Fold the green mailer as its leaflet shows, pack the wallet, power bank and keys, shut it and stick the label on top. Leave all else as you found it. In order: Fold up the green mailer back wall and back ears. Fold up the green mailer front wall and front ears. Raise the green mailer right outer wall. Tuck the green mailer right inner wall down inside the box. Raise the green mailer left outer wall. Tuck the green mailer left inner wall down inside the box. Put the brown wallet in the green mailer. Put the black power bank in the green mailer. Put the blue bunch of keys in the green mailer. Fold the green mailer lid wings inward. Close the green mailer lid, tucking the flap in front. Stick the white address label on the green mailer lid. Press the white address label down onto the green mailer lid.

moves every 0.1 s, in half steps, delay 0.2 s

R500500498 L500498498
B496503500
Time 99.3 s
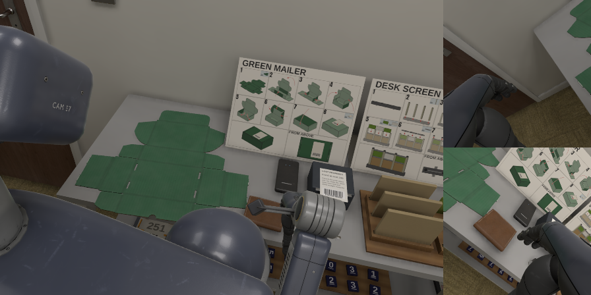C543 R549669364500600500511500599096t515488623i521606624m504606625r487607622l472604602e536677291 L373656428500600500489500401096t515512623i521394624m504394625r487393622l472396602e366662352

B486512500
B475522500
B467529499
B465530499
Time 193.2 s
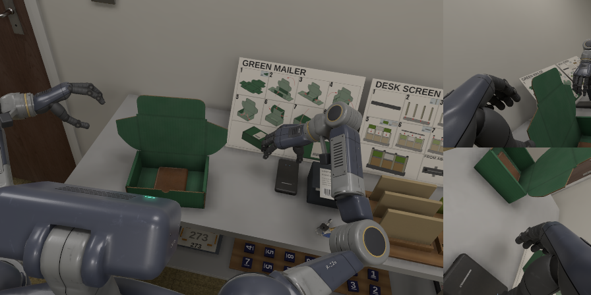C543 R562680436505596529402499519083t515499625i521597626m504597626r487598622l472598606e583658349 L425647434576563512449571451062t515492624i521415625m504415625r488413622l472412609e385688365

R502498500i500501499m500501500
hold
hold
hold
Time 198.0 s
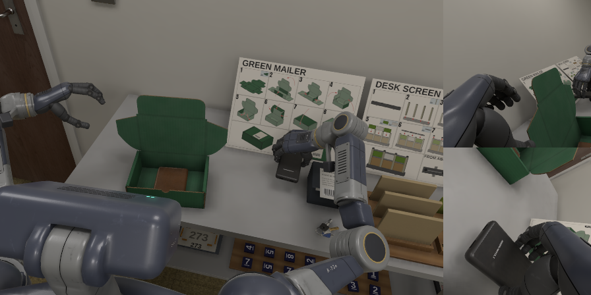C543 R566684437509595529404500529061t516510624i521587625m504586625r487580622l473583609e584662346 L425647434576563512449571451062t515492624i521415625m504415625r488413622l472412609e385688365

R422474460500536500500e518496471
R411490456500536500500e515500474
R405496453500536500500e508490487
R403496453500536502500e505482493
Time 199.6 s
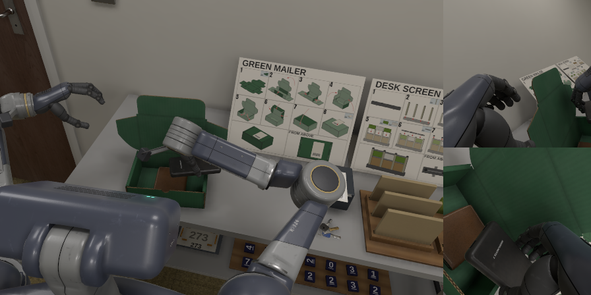C543 R490675419531595504485500599061t516510624i521587625m504586625r487580622l473583609e553636370 L425647434577563512449571451062t515492624i521415625m504415625r488413622l472412609e385688365

R436498505500526502500e414490520
R466498503500514502500t500530494i499480498r501499500e451494509
Rr500503500
R502498498
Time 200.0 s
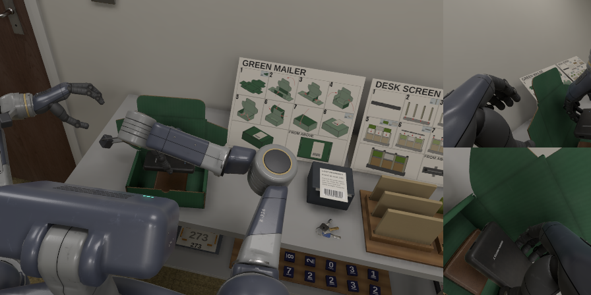C543 R476675420531595499504500600061t514511624i522587625m504587625r487578622l473583609e535634375 L424647434577563512449571451062t515492624i521415625m504415625r488413622l472412609e385688365

hold
R502500498t503529495r500498500
R502518498
R502538498
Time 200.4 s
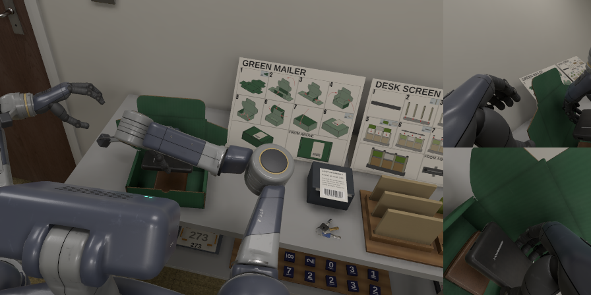C543 R476675420531595499504500600061t514511624i521587625m504587625r487580622l473583609e535634375 L425647434577563512449571451062t515492624i521415625m504415625r488413622l472412609e385688365

R502550498t502530495r500501500
R502556498
R502556498e501522504
R500550498t502531494
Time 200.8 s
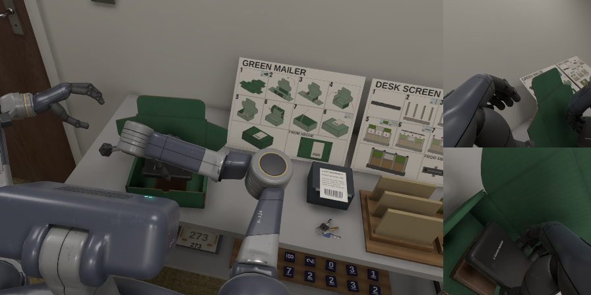C543 R476685420531595499504500600061t515510624i521587625m504586625r487579622l473583609e536641376 L425647434577563512449571451062t515492624i521415625m504415625r488413622l472412609e385688365

R499540496t502532494r500499500
R502532498500500500500t502524496i499484499m500492499
R502518498t500508500i500495500m500497500r500499500
R502504498t500499500i500501500m500501500r500501500l500501500
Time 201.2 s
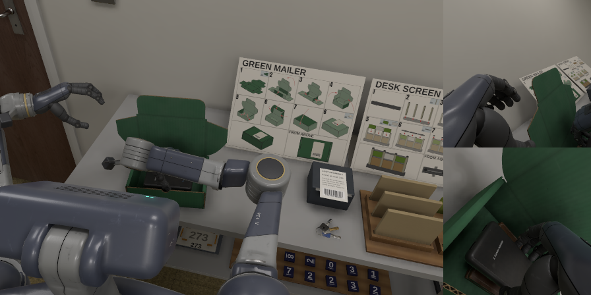C543 R476694420531595499504500600061t515510624i521587625m504586625r487579621l473583609e536644377 L425647434577563512449571451062t515492624i521415625m504415625r488413622l472412609e385688365

Rt500498500i500502500m500502500r500503500l500503500
Rt500497500i500503500m500503500r500505500l500503500
Rt500496500i500504500m500504500r500506500l501502500
Rt500489500i500509500m500509500r500514500l500508499
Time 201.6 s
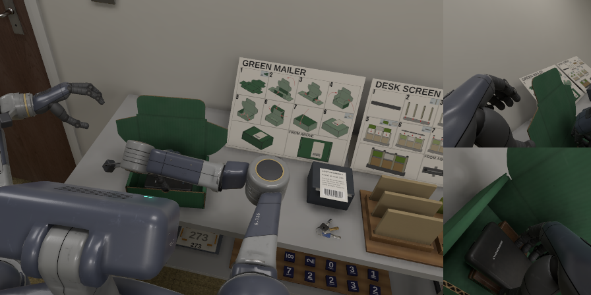C543 R476696420531595499504500600066t515508624i521589625m504588625r487580621l472585609e536645377 L425647434577563512449571451062t515492624i521415625m504415625r488413622l472412609e385688365

Rt500492500i500505500m500505500r500511500
Rt500496500i500501500m500502500
Rl500503499
Rm500499500
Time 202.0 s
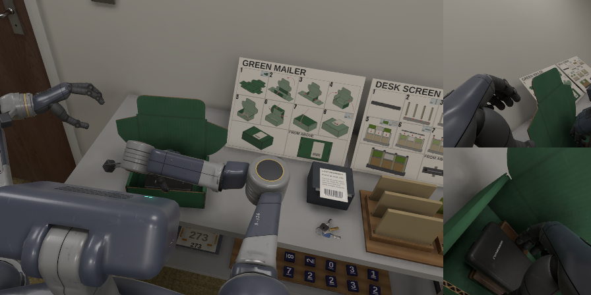C543 R476696420531595499504500600083t515498625i521596625m504595625r487594622l472593608e536645377 L425647434577563512449571451062t515492624i521415625m504415625r488413622l472412609e385688365

Ri500499500
R502496498
R502478498
R502458498
R502440498
R500430498e495462495
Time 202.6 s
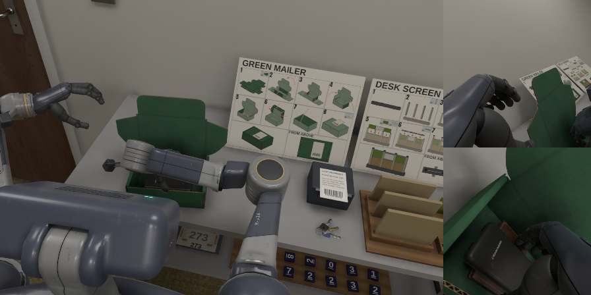C543 R476694420531595499504500600080t515499625i521594625m504594625r487594621l472595607e536644377 L425647434577563512449571451062t515492624i521415625m504415625r488413622l472412609e385688365

R502434500
R502448498
R502470498
hold
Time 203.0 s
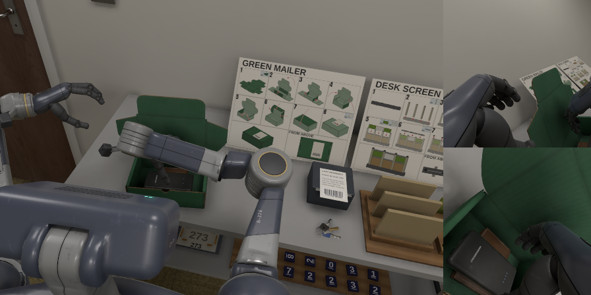C543 R476681420531595499504500600080t515499625i521594625m504594625r487594621l472595607e535637376 L425647434577563512449571451062t515492624i521415625m504415625r488413622l472412609e385688365

hold
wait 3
R504500499
hold
hold
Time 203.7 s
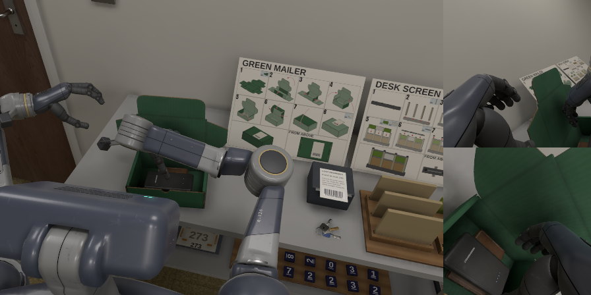C543 R476677420531595499504500600080t515499625i521594625m504594625r487594621l472595607e535636375 L425647434577563512449571451062t515492624i521415625m504415625r488413622l472412609e385688365

hold
Ri499501500m500499500
Rt500497500i498504500m500486497r500493500l500499501
R502498498t500493500i496508500m500461481r501467491l502480504
Rt500490499i495509499m501455463r502449468l506453492
Rt500492498i496507498m502468457r502457451l507445466
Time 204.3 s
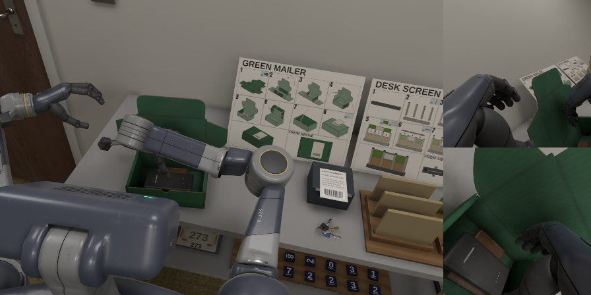C543 R476677421531595499504500600080t515499625i521595625m504591625r487593621l473595607e535636375 L425647434577563512449571451062t515492624i521415625m504415625r488413622l472412609e385688365

Rm502486471r501480458l503466453
Rm501496488r501495478l501490464
Rm500498493r501499494l499503484
Rr501500498l500502495
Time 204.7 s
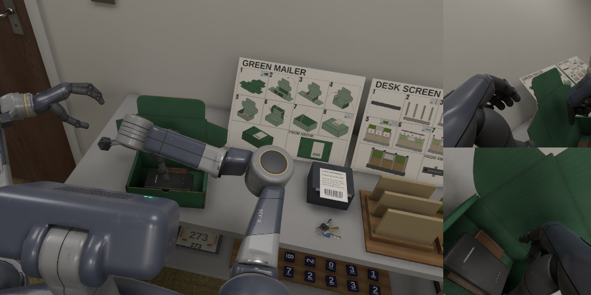C543 R476677420531595499504500600071t515489623i516603625m506545581r489541576l479537578e535636375 L425647434577563512449571451062t515492624i521415625m504415625r488413622l472412609e385688365

R511498494t501501501i500501500r500500498l500501497
R535498487500498502500r500500497l501500497
R558498480501496506500t500504501i499499500
R575500475499494506500e587502474
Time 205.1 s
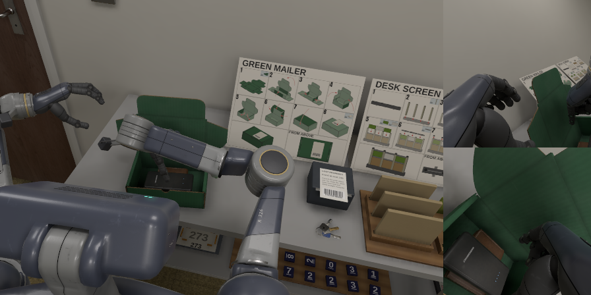C543 R477677420531595499504500600070t515488623i515603625m506543574r490540569l478540561e536636375 L425647434577563512449571451062t515492624i521415625m504415625r488413622l472412609e385688365

R581500473499494506500t500505501i500497501
R581498473499494506500t500511502i500490502m500500499r500501498l500500499
R579498473499494506500t500504501i500495501m501500500r500500499l500499500
R581498475499494506500t500510502i500490502m500500499r500500499l500500499e584516448
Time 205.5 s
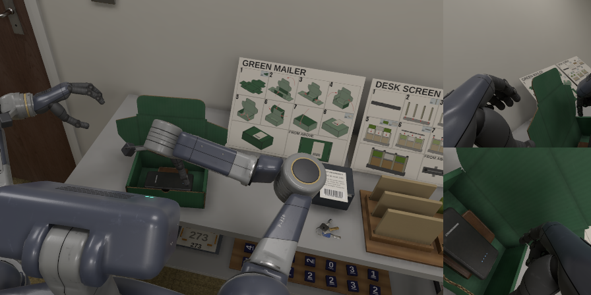C543 R491677416527596500500500600065t515493624i515601625m506543574r490540567l479539559e553637370 L425647434577563512449571451062t515492624i521415625m504415625r488413622l472412609e385688365

R581498475499494506500t500497499i500503499m500500501r500500501l500500501e583516440
R581500473499494506500t500500499i500500499e578522435
R581500473499494506500e569528432
R581500475499494506500t499502499i500499499e564530426
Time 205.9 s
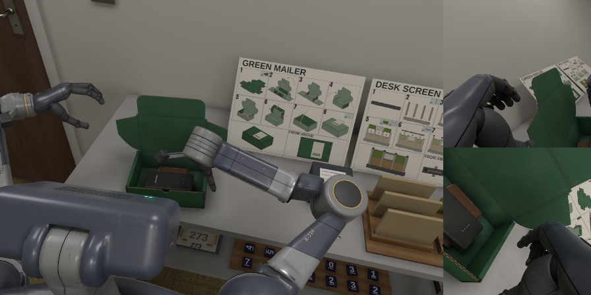C543 R509677411522598501495500600052t515501626i515592627m506543573r490540566l479539559e572640359 L425647434577563512449571451062t515492624i521415625m504415625r488413622l472412609e385688365

R579502475499494506500t499504500i500497500e562534421
R579502473499494506500t500504499i500496499e551538420
R579502473499494506500t500505496i500495497e543540419
R581502475499494506500t500505495i500495495e535538418
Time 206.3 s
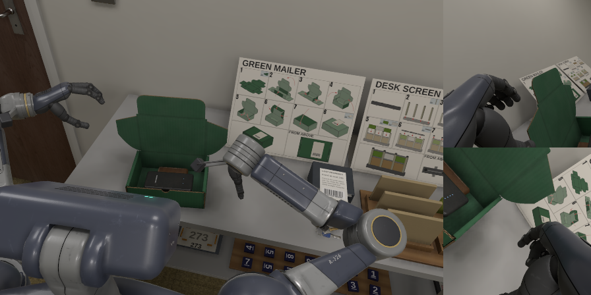C543 R526677405517599501491500600053t515501624i515593625m506543574r490540566l479539560e587647342 L425647434577563512449571451062t515492624i521415625m504415625r488413622l472412609e385688365

R581502475499494506500t500505493i500495492e529536417
R579502473499494508500t500503494i500496492e520540423
R579502473499494506500t500505491i500496492e512538430
R579504475499494506500t500505494i500497496e507534434
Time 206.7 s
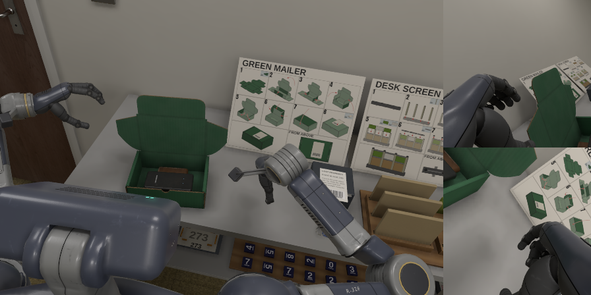C543 R544678400512599501486501599042t515508619i515585620m506543574r490540566l479539560e596655324 L425647434577563512449571451062t515492624i521415625m504415625r488413622l472412609e385688365

R579504475499494506500t500508498i501493500m500500498r500500498l500500499e504532439
R579502473499494506500t501504495i501496495m500501500r500500499l501500500e500528443
R579502473499494506500t500505499i500495499m500500499r500500499l500500499
R579502473499494506500t500497499i499503498m500500501r500500501l500500501
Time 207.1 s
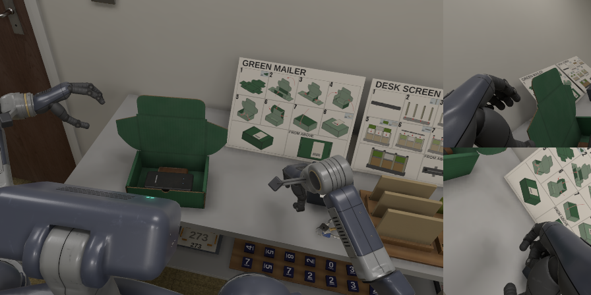C543 R561679395507600501481500598033t515514612i515580613m506543574r490540566l479539560e598663308 L425647434577563512449571451062t515492624i521415625m504415625r488413622l472412609e385688365

R575504475499494506500t500501497i500499497
R566502479499494504500i501499496
R546502483500496502500e498504486
R523500491t501503499i501497499e499498494
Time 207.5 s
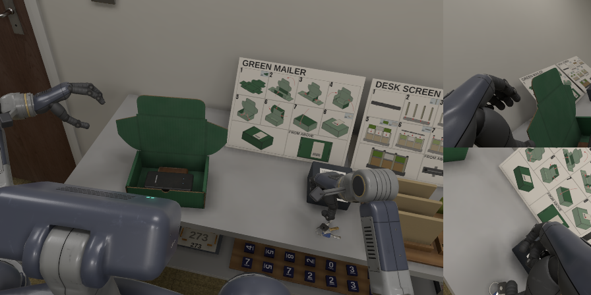C543 R580680389501600501476500597029t516517609i516577609m506543574r490540566l479539560e596669298 L425647434576563512449571451062t515492624i521415625m504415625r488413622l472412609e385688365

R506498497500500500500t501505499i501494499m500500499r500500499l500500498e502494498
R498498498t501500500i500498500m501500500r499500500l500500499e501498504
Rt500503499i500497499m500500499r500500499e501500504
Rt500499500i500502500m500500501r500500501
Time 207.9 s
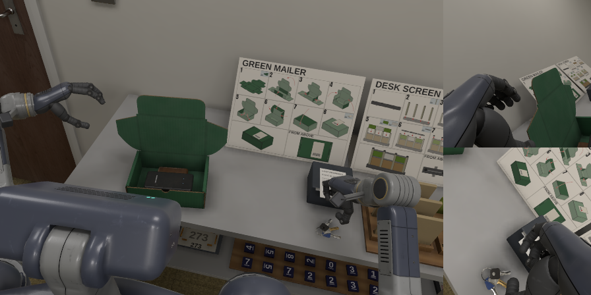C543 R585680387500600501475499597024t516520606i517573607m506544574r490540566l478539560e596669297 L425647434576563512449571451062t515492624i521415625m504415625r488413622l472412609e385688365

hold
Rt500499501i500502501
hold
R498498498
R496498499
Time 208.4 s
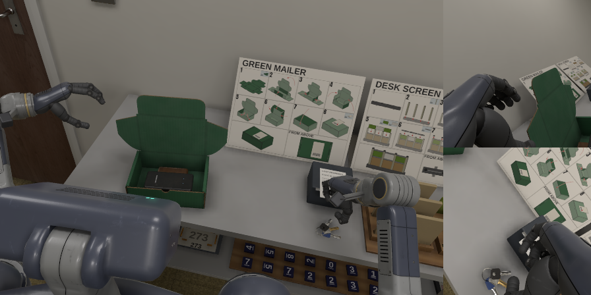C543 R584680387500600500475500597023t516520607i517574608m506544575r490540567l478539559e596669297 L425647434576563512449571451062t515492624i521415625m504415625r488413622l472412609e385688365

hold
hold
hold
R500524498501500496500
R500552500501502492500
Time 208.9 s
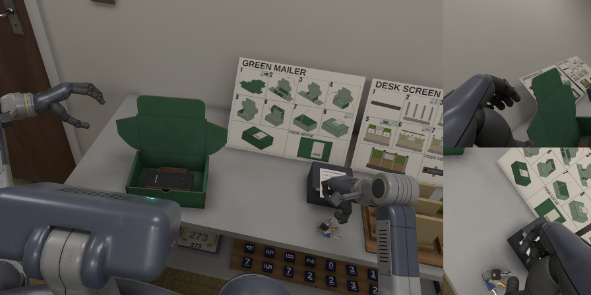C543 R584680387500600500475500597023t516520607i517574608m506544575r490540567l478539559e596669297 L425647434576563512449571451062t515492624i521415625m504415625r488413622l472412609e385688365

R500572500503502490500
R498580500504502487500e483544476
R498576498503502490500
R498564498501500494500
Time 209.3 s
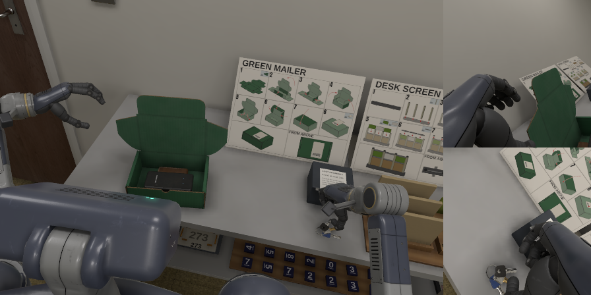C543 R584690388505600501476500597023t516520607i517574608m506544575r490540567l478539559e594676295 L425647434576563512449571451062t515492624i521415625m504415625r488413622l472412609e385688365

R500550498
R500538498
R500520498
hold
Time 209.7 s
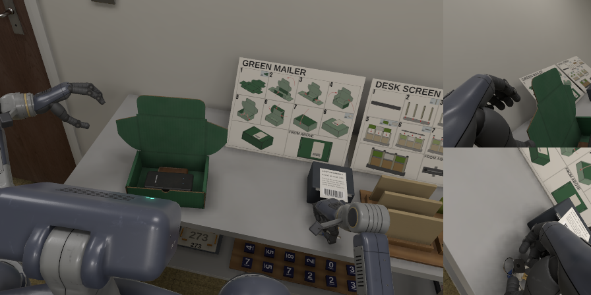C543 R584705388510599503476500597023t516520607i517574608m506544575r490540567l478539559e591684291 L425647434576563512449571451062t515492624i521415625m504415625r488413622l472412609e385688365

hold
Rt501505500i500496501
hold
Ri500496501
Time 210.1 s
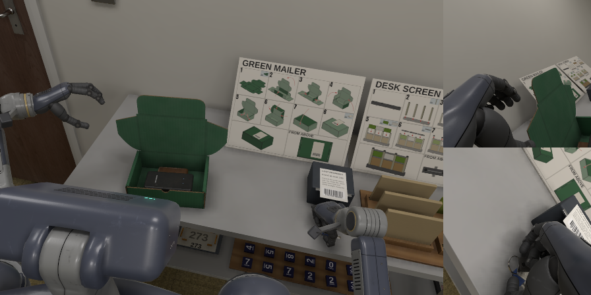C543 R584707388510599503476499597022t516521607i517573607m506544575r490540567l478539559e590686291 L425647434577563512449571451062t515492624i521415625m504415625r488413622l472412609e385688365

Rt500503500i500496501
Ri500496501
Ri500496501
Rt500502500i500495501
